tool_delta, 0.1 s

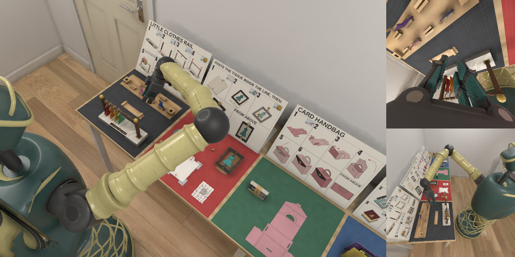R -173 1163 984, -42 91 0, 0 -1 -100, 24. Base. Camera 1310, 3 82 57, 100 -4 0

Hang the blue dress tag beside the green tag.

R525490489512500526500
